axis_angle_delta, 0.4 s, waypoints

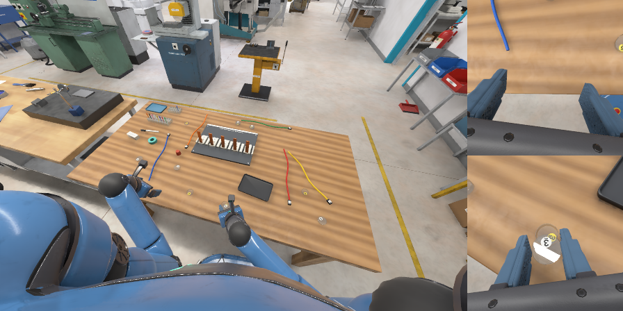R 362 81 46, 62 34 -71, 47 -88 -1, 38. L 373 429 135, 42 12 -90, -32 -91 -27, 94. Base. Head 8 52. Camera 104 9 766, 62 8 -78, 14 -99 0

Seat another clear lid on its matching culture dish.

right position: 2.4 1.2 -1.7; rotation: -1.00 0.01 0.06 0.5; gripper: 3.5
left position: 0.0 0.0 0.0
base: 0.0 0.0 0.0
